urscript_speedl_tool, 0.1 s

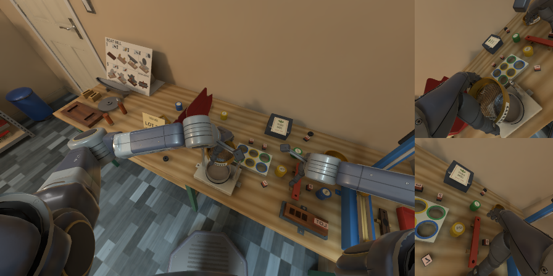R 364 577 271, 1 100 -1, 69 1 72, 96, tips 16 -26 115, 21 119 116, 4 120 117, -13 120 114, -28 114 95. L 50 494 313, -3 100 -1, -58 -3 -81, 96, tips 15 12 123, 21 -110 121, 4 -109 125, -12 -105 122, -28 -103 103. Base. Camera 714, 0 80 60, 100 0 0

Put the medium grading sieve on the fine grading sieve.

speedl(in_tool([-0.096, 0.205, 0.053, 0.08, -0.02, 0.21]), a=5) # right
rq_move(0) # right
set_thumb([0.000, 0.000, 0.000]) # right
set_index([0.000, 0.000, 0.000]) # right
set_middle([0.000, 0.000, 0.000]) # right
set_ring([0.000, 0.000, 0.000]) # right
set_little([0.000, 0.000, 0.000]) # right
speedl(in_tool([0.014, -0.005, 0.229, 0.00, 0.00, 0.00]), a=5) # left
rq_move(10) # left
set_thumb([0.000, 0.000, 0.000]) # left
set_index([0.000, 0.000, 0.000]) # left
set_middle([0.000, 0.000, 0.000]) # left
set_ring([0.000, 0.000, 0.000]) # left
set_little([0.000, 0.000, 0.000]) # left
set_base([0.000, 0.000, 0.00])
